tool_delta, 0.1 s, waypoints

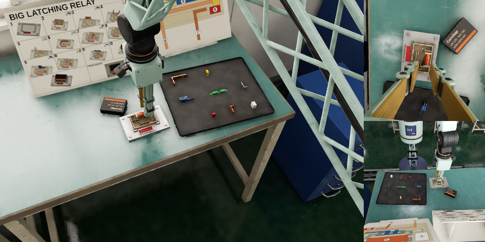R -100 905 726, 0 100 1, -39 -1 92, 31. Camera 975, 2 81 59, 100 -2 0

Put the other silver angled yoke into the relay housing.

R462503490500500501500
